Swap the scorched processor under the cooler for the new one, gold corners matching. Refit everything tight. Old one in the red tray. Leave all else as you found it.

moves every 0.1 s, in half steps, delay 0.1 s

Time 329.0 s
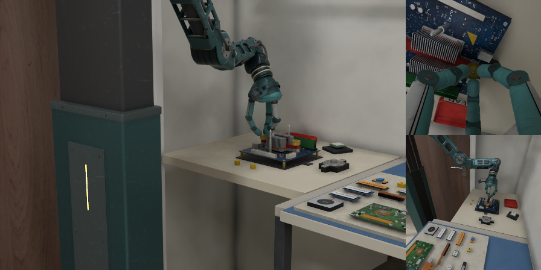C513 R544609716500600500438500578014t500485653i514508652m487507652e503543672

R499512498500384500500
R499512498500378500500
R500512500500378500500
R500510500500380500500
R499508498502386499500
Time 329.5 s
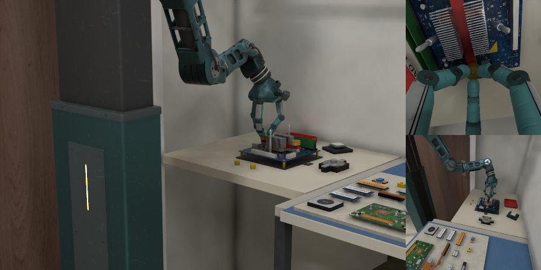C513 R543609716499600500400499495014t500485652i514508652m486508652e496553657

R500504500503416497500
R500496500501500497500i500500501
R500492500500574500500
R499494503500608500500
R499496503502616499500
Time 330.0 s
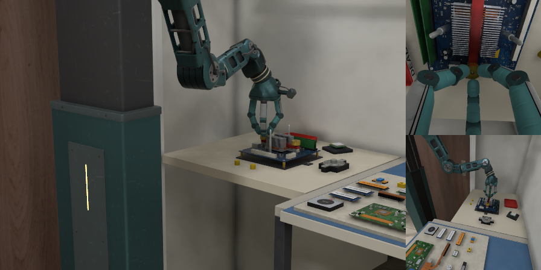C513 R543608715499600500403499477015t500485653i514508653m486508652e495555652

R501498502502618499500i500500499
R503500501500618500500
R503506501498618501500
R501510502498596501500
R500512500500510500500
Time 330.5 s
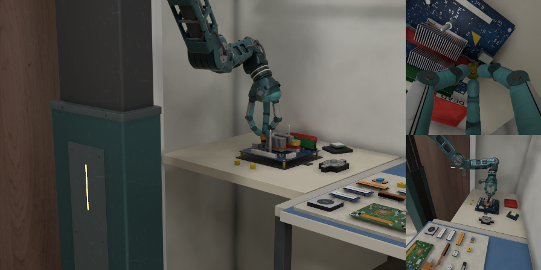C513 R543608716500600501435499576014t500485653i513508652m486508652e501545669

R499512498500424500500
R499512498500386500500
R499512498500380500500i499500501
R499512498500378500500
R499510498499380498500m501499500
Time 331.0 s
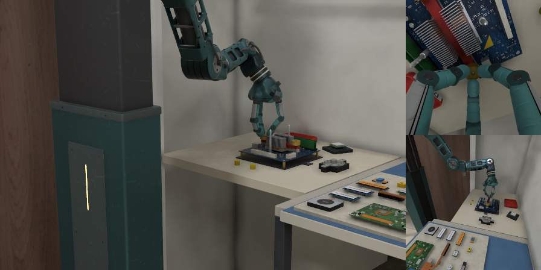C513 R543609716499600500401499513014t500485652i514508652m486508653e497551661

R499508498501384497500
R500506500502398499500
R500500500502472499500
R500494500502556499500
R500492500500602500500
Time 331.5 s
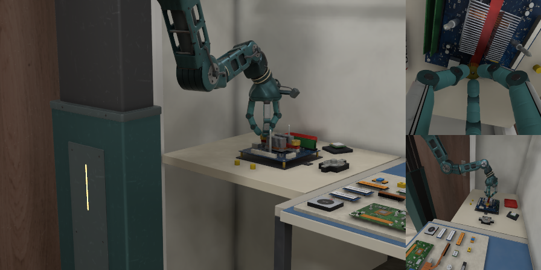C513 R543608716499600500415499447014t500485653i513508653m486508653e495556650

R501494502500616500500
R501496504499618498500
R501500502499618498500
R501504502500618500500
R501510502500612500500
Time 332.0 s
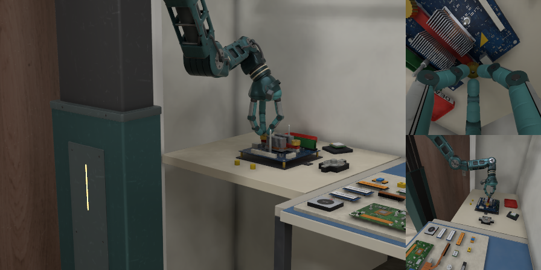C513 R543608716500600501417500555013t500485653i513508653m487508653e499549664

R502512499500538500500
R499512498500444500500
R499512498500394500500
R499512498500380500500
R501512497500378500500
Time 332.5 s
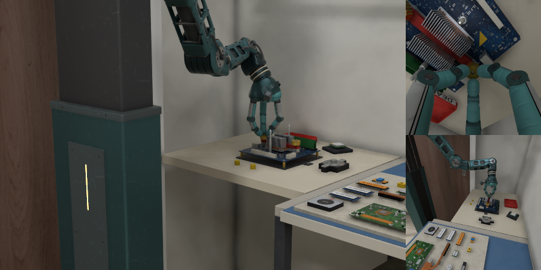C513 R543608716500600501414499551014t500485653i513508652m487508653e499548666

R501512497499380498500
R501510497501382497500
R501508497502386499500
R502502499501446497500
R502496499501536497500m499500500
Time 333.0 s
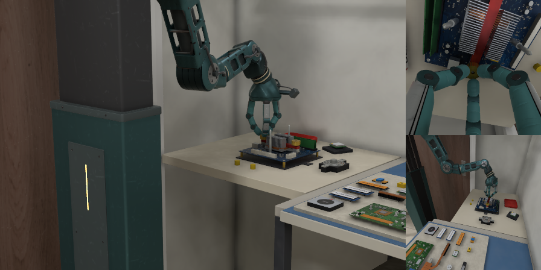C513 R543608716499600500415499448014t500485653i513508652m487508653e495556651

R500492500500594500500
R501494502502614499500
R501496504502618499500
R501498502500616500500
R501498502499592498500
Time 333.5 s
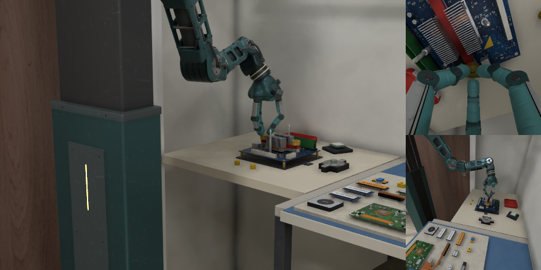C513 R543607716499600501405499530014t500485653i513508653m486508653e497552660

R503500501499544498500
R500500500
hold
R500498500500500500500
R500500500
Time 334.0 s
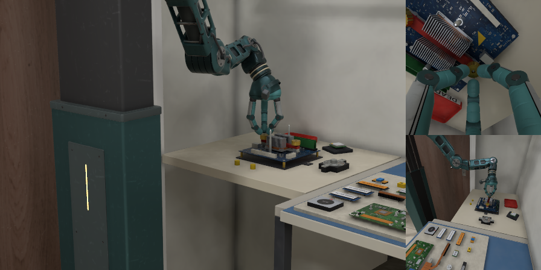C513 R543607716500600500418500557014t500485653i513508653m486508653e500547666

hold
R500506500501526502500
R500512500501574502500
R500512500500554500500
R500510500500468500500
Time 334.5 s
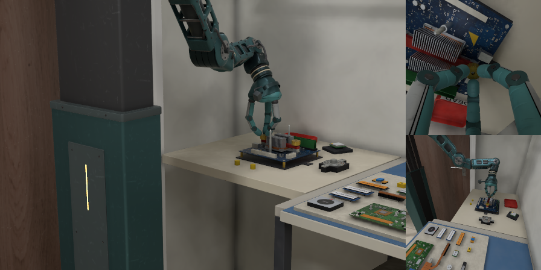C513 R543608716500600501440499580014t500485653i513508653m486508653e502544670

R500512500500404500500
R499512498500382500500
R499512498499378498500m501500500
R500512500499378498500
R500510500500382500500
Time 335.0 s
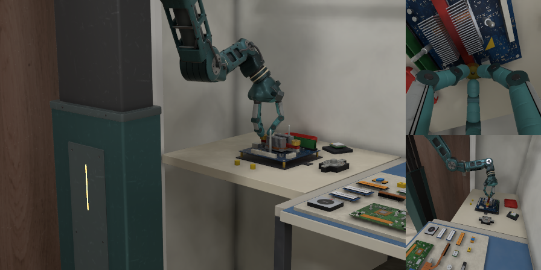C513 R543609716500600501401499515014t500485653i513508652m486508653e497552660

R499508498500386500500
R502504499501422497500
R502496499501508497500
R500492500500580500500
R499494503500610500500
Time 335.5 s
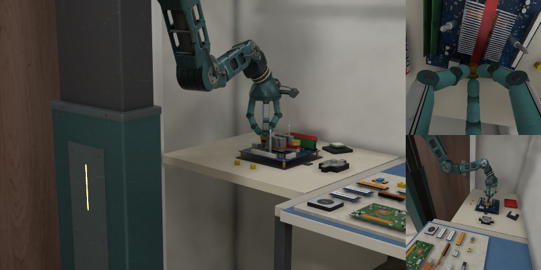C513 R543608715499600500409499459014t500485653i513508653m487508653e495556651

R501496504502616499500
R501498502502618499500
R501500502500618500500
R503506501498618501500
R502512499498588501500
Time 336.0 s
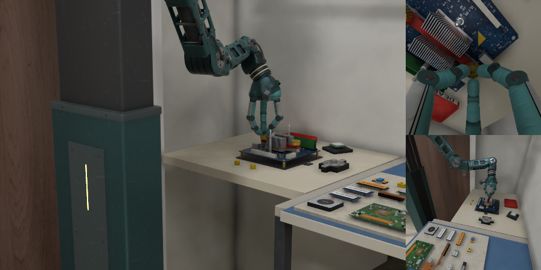C513 R543608716500600501422499562014t500485653i513508653m487508653e499548665

R502512499500502500500
R500512500500420500500
R499512498500386500500
R499512498499378498500
R500512500499378498500
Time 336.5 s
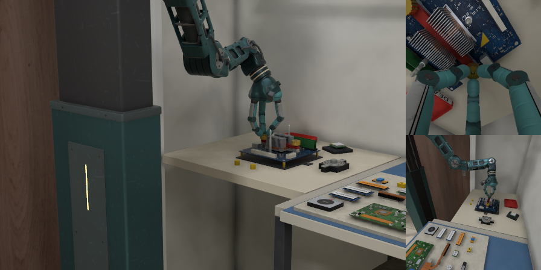C513 R543608716499600501406499533013t500485652i513507652m487508653e499549664

R500512500500380500500
R499510498502384499500t500499500
R500506500501402497500
R500500500501482497500i501500500
R500494500502564499500
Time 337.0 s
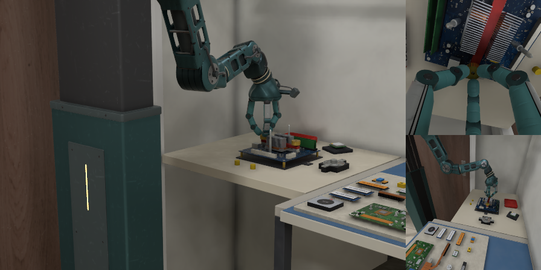C513 R543608716500600500418500443014t500485652i513507652m487508653e495556650

R501492502500604500500
R501494502500616500500
R501498502502618499500
R501500502500618500500
R501504502500618500500
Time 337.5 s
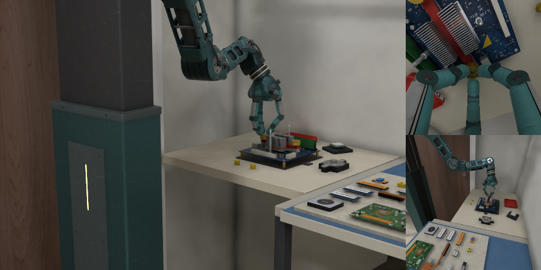C513 R543608716499600501408499538014t500484652i514508652m487508653e497551661

R503510501500606500500
R502512499498528501500
R500512500498438501500
R497512499500392500500i499499500
R499510496500380500500t500501500
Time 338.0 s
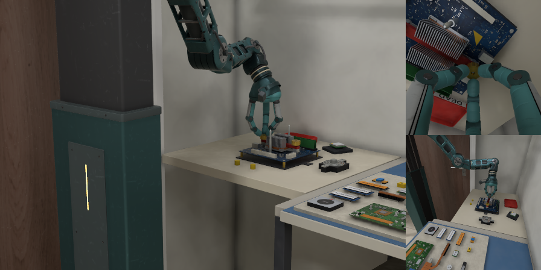C513 R543609716499600500419499558015t500484652i514508652m487507652e501545669

R499512498499378498500
R501512497499378498500
R499508498502382499500i499499501
R499506498502390499500t500500501
R502500499501456497500
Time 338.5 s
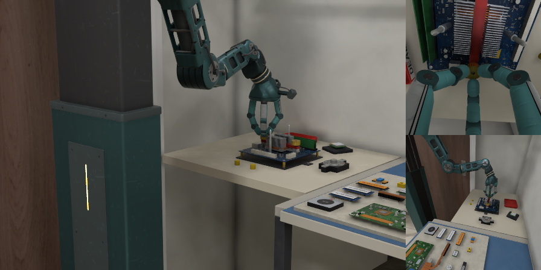C513 R543608716499600500411499455014t500485652i514508652m487508653e495555652

R502494499501544497500
R500492500500596500500i499499500
R499496503502614499500
R501496504502618499500i500500499
R501498502500618500500
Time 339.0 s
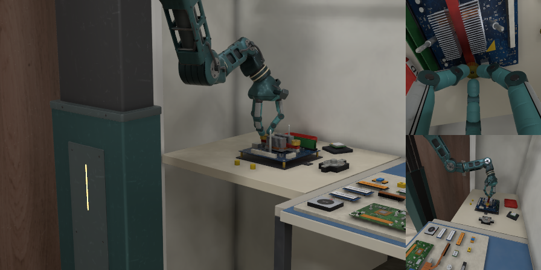C513 R543608716499600500401499510013t500485653i512507653m487508653e496553657

R501502502500616500500
R501510502500616500500t500500499
R503512501498556501500
R500512500498462501500
R499512498500400500500i500500501
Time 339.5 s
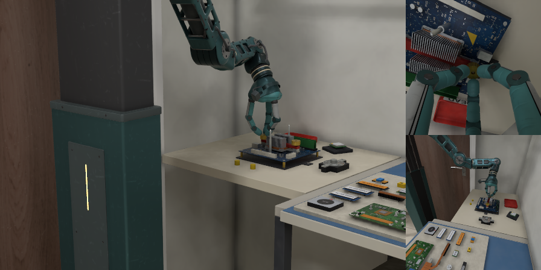C513 R543608716500600501440499580013t500485652i513507652m487508653e503543671

R499512496500382500500
R501512497499378498500t500500501
R501512497499378498500i501501502
R501512497502382499500
R501510497502386499500
